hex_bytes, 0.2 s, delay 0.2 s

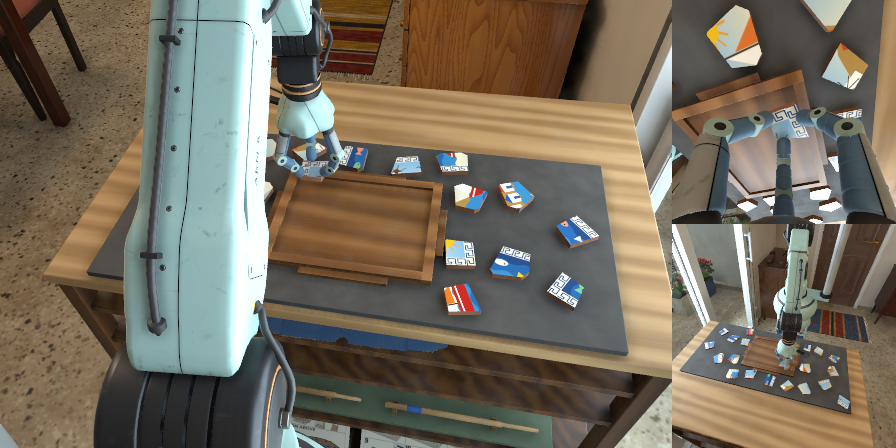R -74 644 710, 1 100 0, 86 -1 51, 32, tips 0 -22 146, 22 12 146, -22 12 146. Base. Camera 718, -4 75 66, 100 5 0

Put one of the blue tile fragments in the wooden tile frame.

8077F4847800800800E10800800800800800800800800800800800800
